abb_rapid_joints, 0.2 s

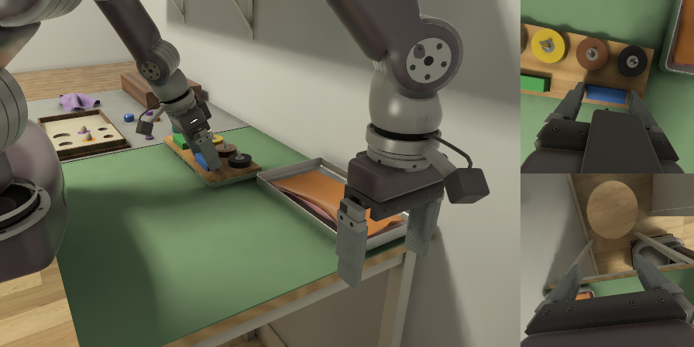R joints 30 36 3 98 1 42 -120, 436 -401 109, 1 1 -100, -100 1 -1, 94. L joints -13 -4 70 85 -35 9 46, 444 119 43, 37 1 -93, -1 -100 -1, 80. Torso joints 638. Base. Camera 116 -667 398, 46 78 -43, 86 -51 -1
T_ROB_R: MoveAbsJ [29.7,36.1,3.3,98.3,0.7,42.1,-119.8], vmax, fine, tool0;
T_ROB_R: g_MoveTo 93.8;
T_ROB_L: MoveAbsJ [-13.4,-3.7,69.8,85.2,-35.0,9.4,46.4], vmax, fine, tool0;
T_ROB_L: g_MoveTo 80.0;
Set_torso [637.8];
Set_base [0.0,0.0,0.0];

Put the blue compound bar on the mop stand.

T_ROB_L: MoveAbsJ [-13.3,-4.5,65.9,89.3,-32.7,10.0,44.1], vmax, fine, tool0;
